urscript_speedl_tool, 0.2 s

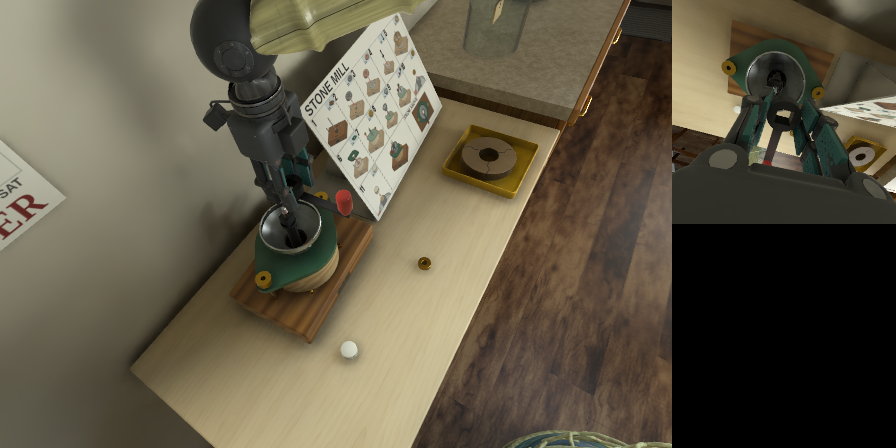R -120 414 368, 1 100 1, 50 -2 86, 38. Camera 675, -9 82 57, 99 12 0

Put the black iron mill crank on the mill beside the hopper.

speedl(in_tool([0.040, -0.080, 0.071, 0.00, 0.00, 0.00]), a=5)
rq_move(189)
